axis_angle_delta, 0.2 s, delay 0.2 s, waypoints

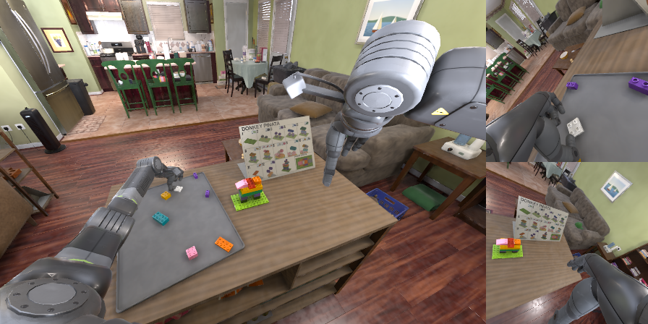R 437 7 427, 0 0 -100, 100 0 0, 96, tips 15 -12 123, 21 106 124, 4 106 125, -13 107 122, -28 104 102. L 530 619 35, 0 0 -100, -98 -22 0, 27, tips 16 -18 107, 16 -76 108, 6 -43 74, -10 -41 66, -21 -39 60. Base. Camera 72 41 661, 73 35 -59, 43 -90 0

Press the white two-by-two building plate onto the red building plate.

right position: 0.0 0.0 0.0
left position: -0.1 0.2 -1.7; gripper: 2.7; thumb: 0.0 0.0 0.0; index: 0.0 0.0 0.0; middle: 0.0 0.0 0.0; ring: 0.0 0.0 -0.1; little: 0.0 0.0 0.0
base: 0.0 0.0 0.0
